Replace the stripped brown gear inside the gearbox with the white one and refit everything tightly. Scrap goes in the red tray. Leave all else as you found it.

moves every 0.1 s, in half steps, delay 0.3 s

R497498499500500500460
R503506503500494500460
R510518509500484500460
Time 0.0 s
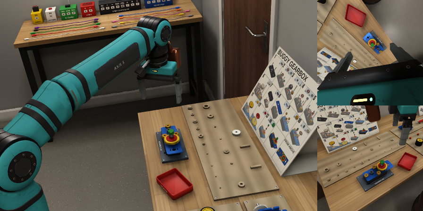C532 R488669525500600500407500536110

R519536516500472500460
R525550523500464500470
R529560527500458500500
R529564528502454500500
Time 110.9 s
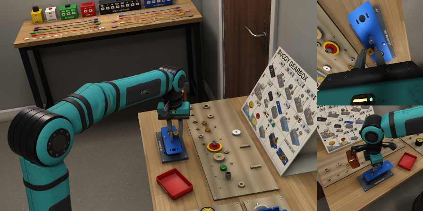C532 R497721547500600500402500522025

R499498499500636500500
R498498499500636500500
R498498499500634500500
R498496500500634500500
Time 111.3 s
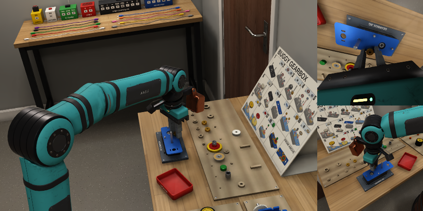C532 R497721547499600500449500586025

R498496498500636500500
R500498498498636500500
R499498498497636499500
R499498498499636498500
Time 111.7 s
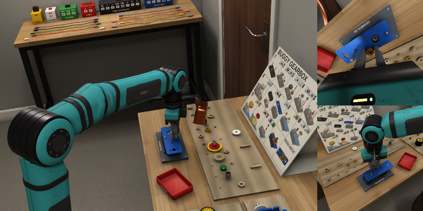C532 R497721547499600501527500596025

R499498499500636500500
R498498499500636500500
R498498499500636500500
R498498500500594500474
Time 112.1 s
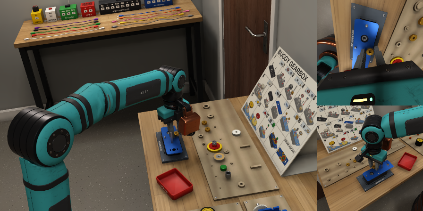C532 R497721547500600500589500546025

R498496498500510500500
R500496498500430502500
R498496498500382500500
R498496498500366500500
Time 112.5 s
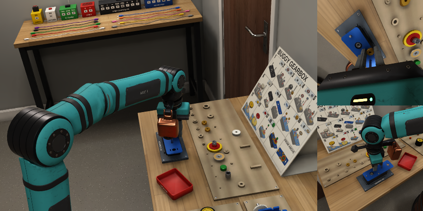C532 R497722547500600500598500480020

R498496498500364500500
R498496499500364500500
R498496499500364500500
R499496499501364499500
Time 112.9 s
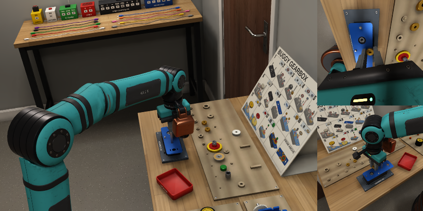C532 R497721547500600500590500543019

R499496498502364499500
R499496498502364499500
R500496498500364500500
R498496500500364500500
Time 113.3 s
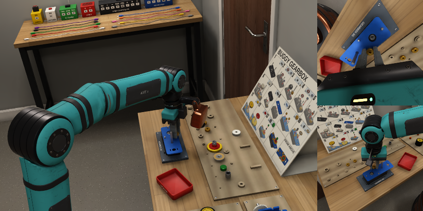C532 R497721547500600500531500595019

R498496500500364500500
R498496499502366501500
R498496499502366501500
R499496499500364500500
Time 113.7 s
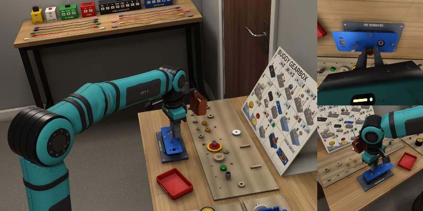C532 R497721547500600500443500582019

R499496498500364500500
R499496498500364500500
R498496498500364500500
R498496498500364500500
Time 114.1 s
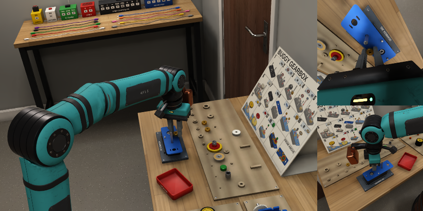C532 R497721547500600500403500526019

R498496500500364500500
R498496499500364500500
R498496499500364500500
R499496498500364500500
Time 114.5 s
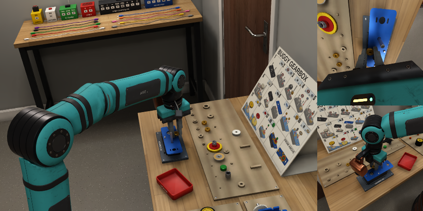C532 R497721547500600500421500439019

R499496498500364500500
R497496499500366500500
R498496498500366500500
R498496498500368500500
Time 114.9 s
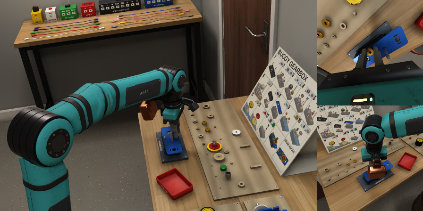C532 R497721547500600500480500402019

R498496499500400500500
R498496499500444500500
hold
hold
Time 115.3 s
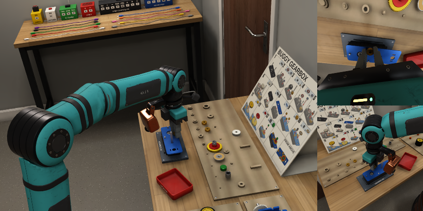C532 R497721547500600500561500420019

hold
hold
R499496499500544500510
R499496499500590500506
R498496499500624500500
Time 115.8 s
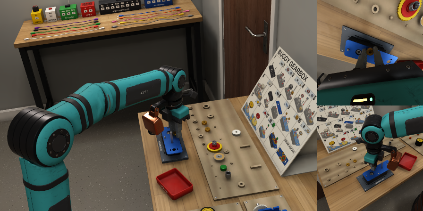C532 R497721547500600500567500426019

R498498499500634500500
R499498497500636500500
R498498498500636500500
R498498498500636500500
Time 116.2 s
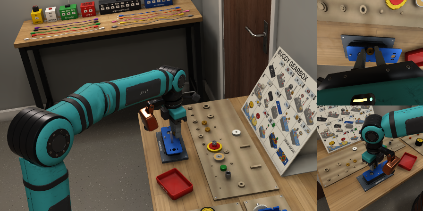C532 R497721547500600500532500405025

R498498499500636500500
R499498498500636500500
R499498498502636499500
R498498499501636498500
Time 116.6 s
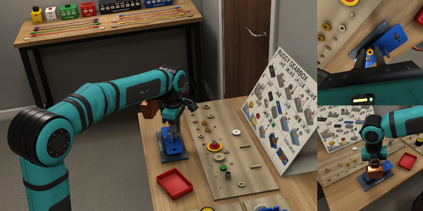C532 R497721547500600500454500411025

R498498499500636500500
R498498499500636500500
R498498498500636500500
R498498498502636500500
